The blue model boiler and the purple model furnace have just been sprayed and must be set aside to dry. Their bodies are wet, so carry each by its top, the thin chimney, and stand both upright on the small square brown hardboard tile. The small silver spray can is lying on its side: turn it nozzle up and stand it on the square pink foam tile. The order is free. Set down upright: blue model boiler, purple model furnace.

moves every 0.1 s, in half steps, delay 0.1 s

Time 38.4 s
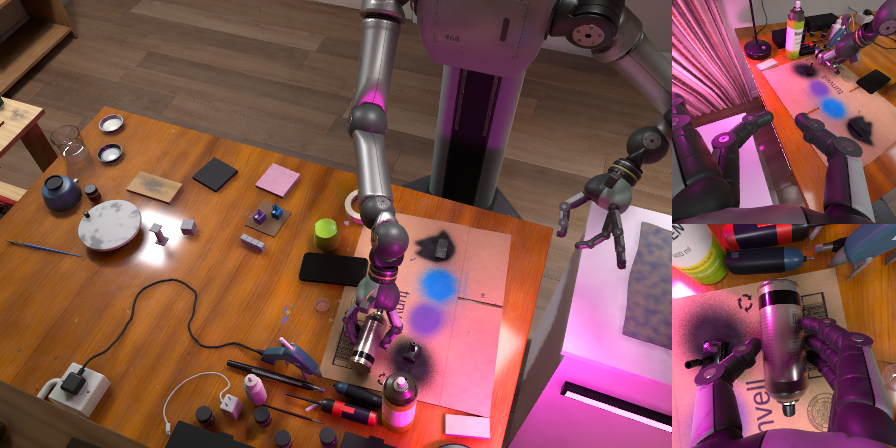C554 R508796392480584450407500536048t500466645i523527647m500532647r477530647e509751511 L611752422436550442433500574024t500522645i523397629m500480647r477397629e700752512

hold
R499494503i500487497m500486497r500486497
R499488503i500487497
R499478503
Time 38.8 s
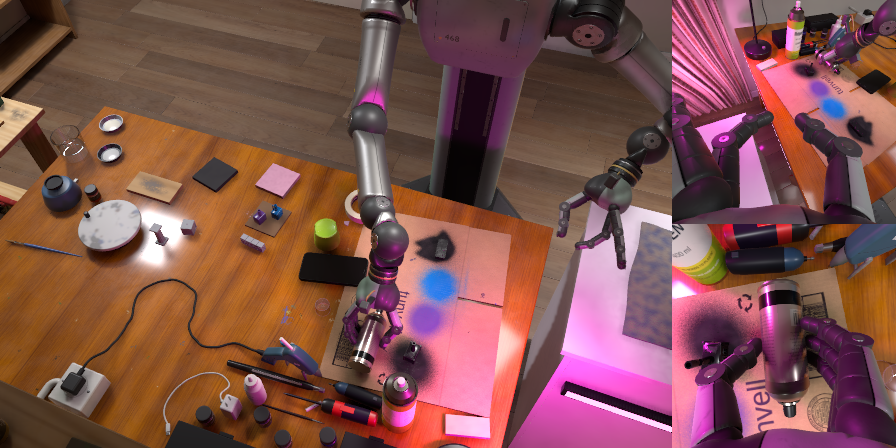C554 R508795392480584450407500536046t500467644i523527646m500531647r477530647e509751511 L611752422436550442433500574024t500522645i523397629m500480647r477397629e700752512

R499468503
R499464503
R501466502
R501474502
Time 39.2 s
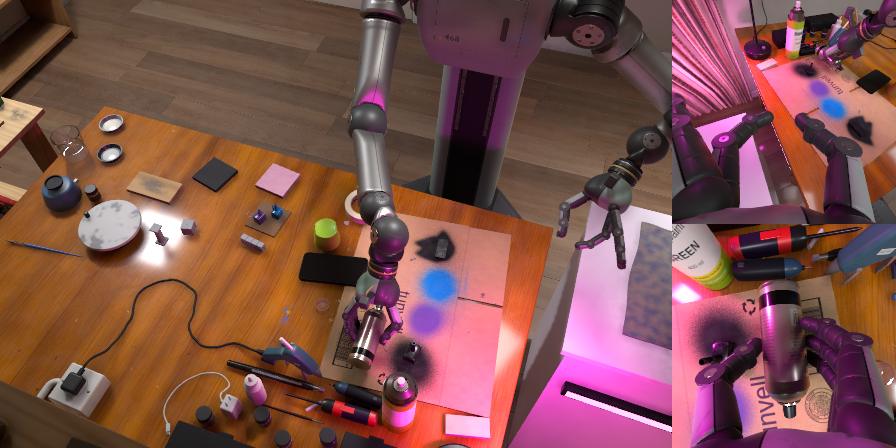C554 R508789392480584449407500536046t500467644i523526647m500531647r477529647e509751511 L611752422436550442433500574024t500522645i523397629m500480647r477397629e700752512

R499486503
hold
hold
R500496504
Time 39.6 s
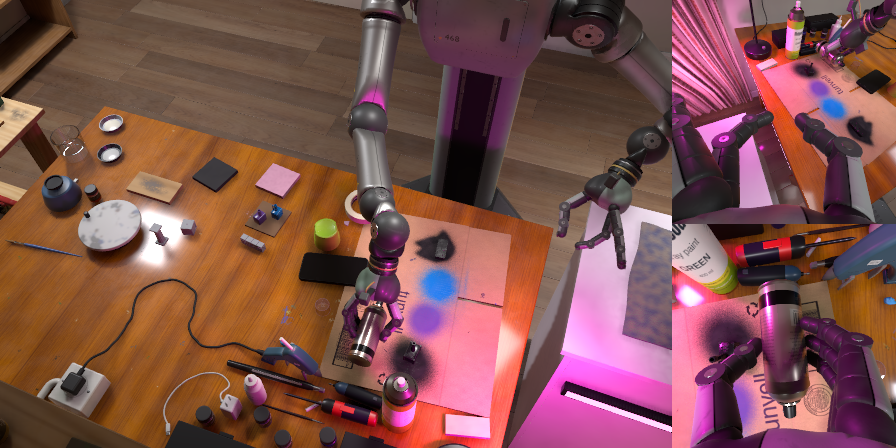C554 R508787392480584450407500536046t500467644i523526647m500531647r477529647e509750511 L611752422436550442433500574024t500522645i523397629m500480647r477397629e700752512

hold
hold
R499490503
R499480503
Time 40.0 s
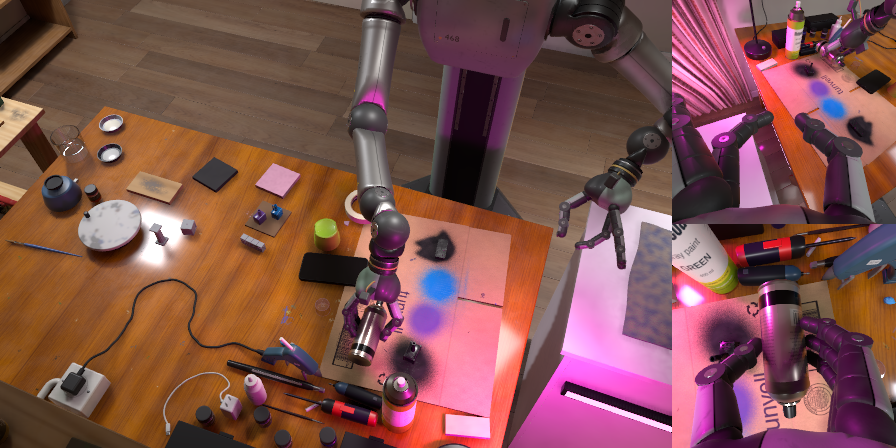C554 R508787392480584450407500536046t500467644i523526647m500531647r477529647e509750511 L611752422436550442433500574024t500522645i523397629m500480647r477397629e700752512

R499462503498496501500
R496446506498492501500e493490495
R491428513498484501500
R482422522495474504500
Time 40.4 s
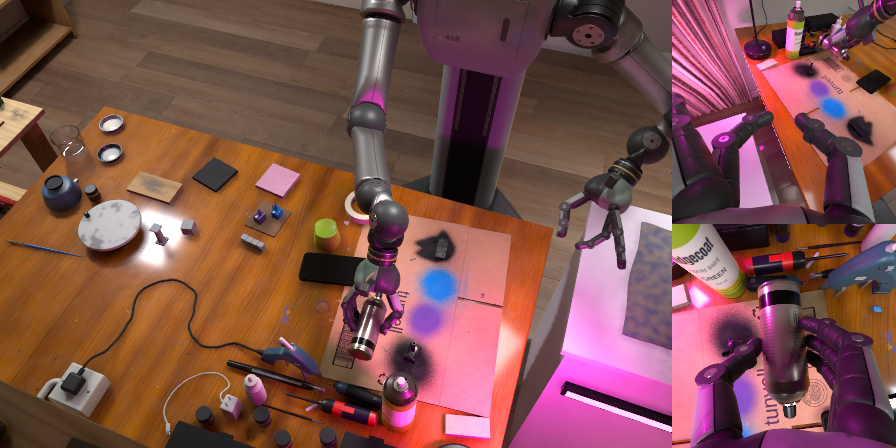C554 R507775393483583447404499529046t500467644i523526647m500531647r477529647e508750510 L611752422436550442433500574024t500522645i523397629m500480647r477397629e700752512

R467432534494460510500
R449448547490450516500
R436470560485448520500
R427486569484448526500e494544543
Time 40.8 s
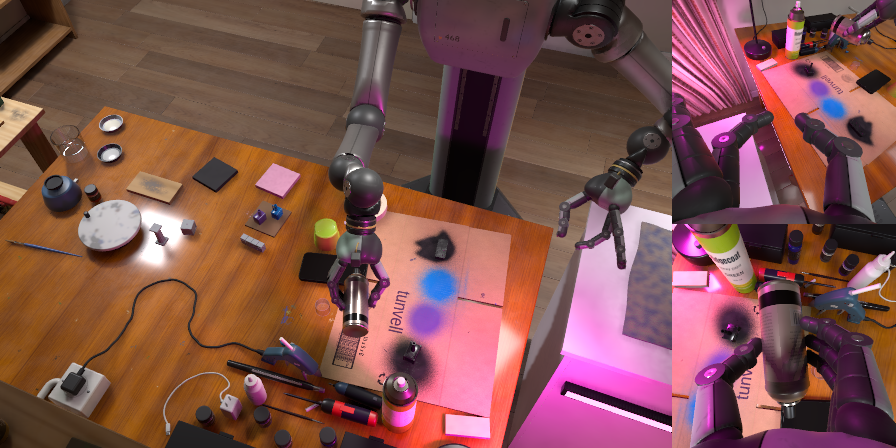C554 R497764402494577437401489497046t500467644i523526647m500531647r477529647e509757517 L611752422436550442433500574024t500522645i523397629m500480647r477397629e700752512

R423496575484454532500
R422498578485460534500
R427500578488466535500
R427498580489468537500e474526542
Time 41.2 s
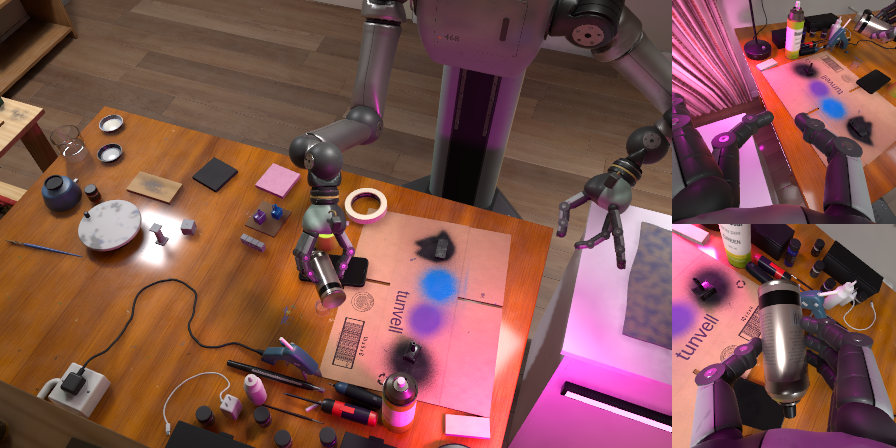C554 R483763416496569428410466472046t500467644i523526647m500531647r477529647e507764524 L611752422436550442433500574024t500522645i523397629m500480647r477397629e700752512

R431498582490470538500
R431500587491472540500
R435500587492474544500e425526588
R436498589495474545500e395518618
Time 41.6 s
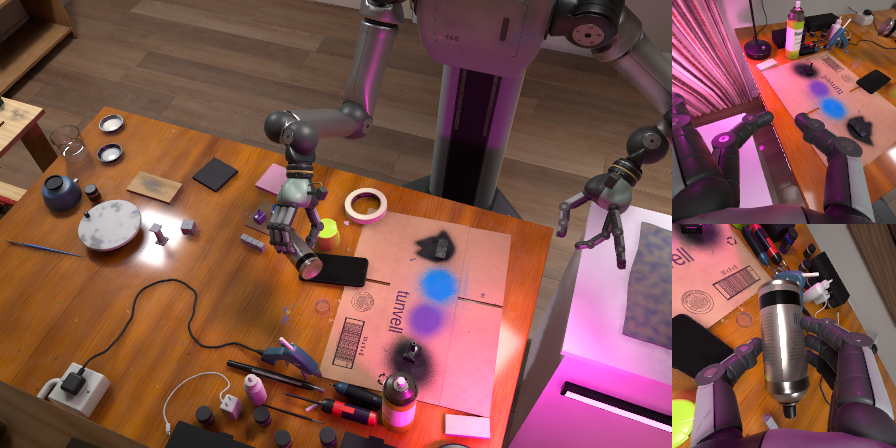C554 R468764434492562422432440459046t500467644i523526647m500531647r477529647e501770535 L611752422436550442433500574024t500522645i523397629m500480647r477397629e700752512

R441498593496474546500e391504637
R447496592496474546500e408492645
R454498593499472549500e438490634
R456498597501472553500
